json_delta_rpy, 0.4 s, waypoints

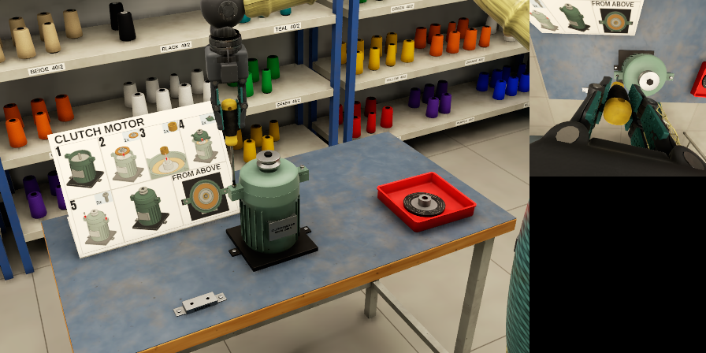R 802 64 354, 0 1 -100, -62 -79 -1, 31. Base. Camera -16 837 882, 59 -63 -52, -74 -67 -3

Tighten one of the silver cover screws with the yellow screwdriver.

{"arm": {"position": {"x": -4.1, "y": -1.9, "z": -2.3}, "rotation": {"roll": -0.8, "pitch": 0.0, "yaw": -46.3}, "grip": 0.01}, "base": {"forward": 0.4, "left": 0.0, "turn_left": 0.0}}
